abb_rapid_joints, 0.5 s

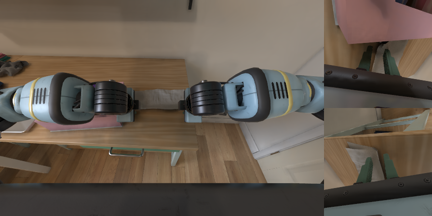R joints 118 34 -93 127 54 -89 5, 485 -101 38, 53 1 -85, -85 0 -53, 26. L joints 111 37 -86 128 52 -94 0, 487 122 35, 53 1 -85, 85 2 53, 26. Torso joints 367. Base. Head 0 52. Camera 203 0 402, 62 0 -79, 0 -100 0
T_ROB_R: MoveAbsJ [118.0,33.7,-92.9,127.4,54.1,-89.4,4.6], vmax, fine, tool0;
T_ROB_R: g_MoveTo 26.0;
T_ROB_L: MoveAbsJ [110.9,36.7,-85.7,128.2,51.6,-94.3,0.0], vmax, fine, tool0;
T_ROB_L: g_MoveTo 26.0;
Set_torso [367.5];
Set_base [0.0,0.0,0.0];
Set_head [0.0,52.0];

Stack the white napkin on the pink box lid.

T_ROB_R: MoveAbsJ [119.3,33.8,-91.4,129.5,56.3,-91.4,5.6], vmax, fine, tool0;
T_ROB_L: MoveAbsJ [112.2,36.6,-84.2,130.1,53.9,-96.5,1.1], vmax, fine, tool0;
Set_head [-0.1,52.0];
